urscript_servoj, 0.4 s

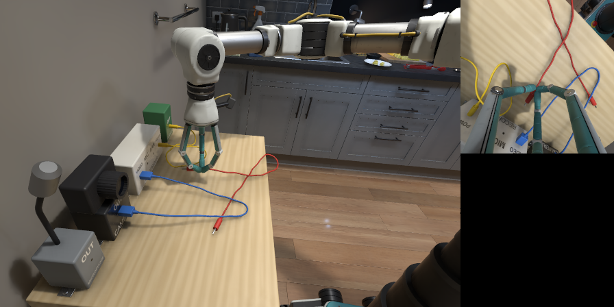R joints 80 36 -81 77 -100 90 117, 605 -146 42, 0 0 -100, -23 97 0, 0, tips 0 -10 199, 2 2 200, -5 4 198. Torso joints 364. Camera 481 338 445, 9 -81 -58, -99 -15 6
servoj([1.4023, 0.6213, -1.4184, 1.3444, -1.7407, 1.5709, 2.0448])
rq_move(254)
set_thumb([0.000, -0.010, 0.199])
set_index([0.002, 0.002, 0.200])
set_middle([-0.005, 0.004, 0.198])
set_torso([0.364])

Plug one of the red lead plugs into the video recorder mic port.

servoj([1.4452, 0.5179, -1.3979, 1.1470, -1.7651, 1.5559, 2.0655])
rq_move(253)
set_thumb([0.000, 0.001, 0.195])
set_index([-0.013, -0.008, 0.192])
set_middle([0.005, -0.002, 0.194])
